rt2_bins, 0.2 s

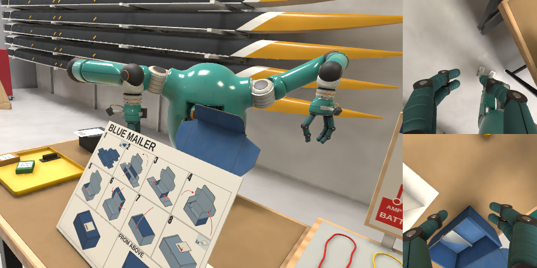R 463 -198 138, 3 3 -100, -97 -23 -4, 76, tips 0 -50 145, 12 44 147, -12 42 147. L 309 422 209, 0 0 -100, 35 -94 -1, 35, tips 0 27 146, 12 -26 146, -12 -26 147. Base. Camera 1273 106 465, -95 -9 -29, -13 99 10

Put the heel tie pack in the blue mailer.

0 130 88 127 126 130 95 116 128 127 128 128 127 128 128 128 128 128 128 128 128 128 128 183 128 128 128 128 128 128 128 128 128 128 128 128
